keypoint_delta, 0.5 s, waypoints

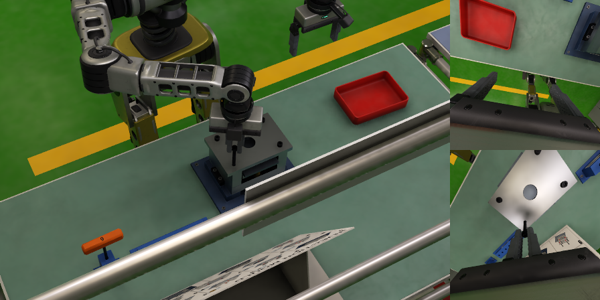R 46 1251 957, 0 100 0, 100 0 -10, 12. L 248 1241 1281, 0 100 0, -89 0 -46, 110. Base. Camera 2374, 2 80 60, 100 -2 0

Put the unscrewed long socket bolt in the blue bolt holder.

R490465490522500514478500486 L501499500
